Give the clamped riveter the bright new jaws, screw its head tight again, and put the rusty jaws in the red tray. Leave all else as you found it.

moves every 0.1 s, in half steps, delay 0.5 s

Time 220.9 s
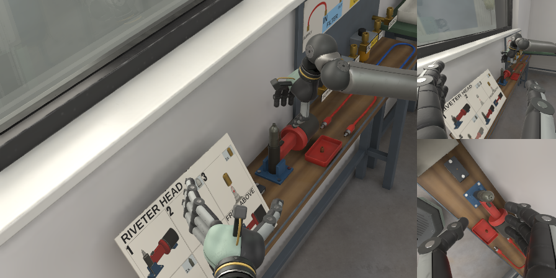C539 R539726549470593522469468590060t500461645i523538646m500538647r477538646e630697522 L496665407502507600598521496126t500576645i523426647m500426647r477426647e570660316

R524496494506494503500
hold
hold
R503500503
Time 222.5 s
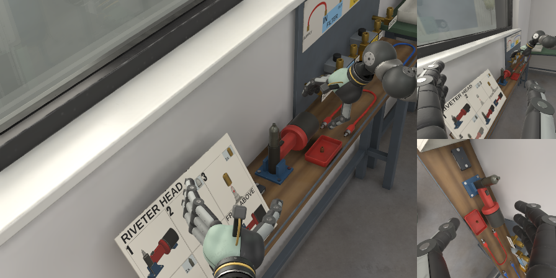C539 R558720543454582533459447574089t500446645i523553647m500553647r477553646e661699514 L496665407502507600598521497126t500576645i523426647m500426647r477426647e570660316

hold
hold
hold
hold
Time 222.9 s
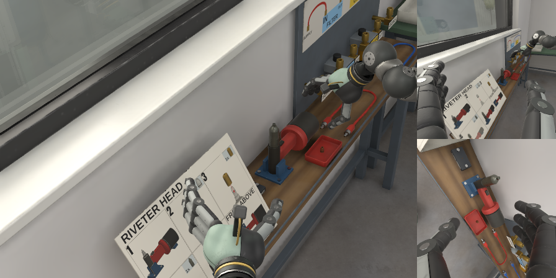C539 R558720543454582533459447574089t500446645i523553647m500553647r477553646e661699514 L496665407502507600598521497126t500576645i523426647m500426647r477426647e570660316

done
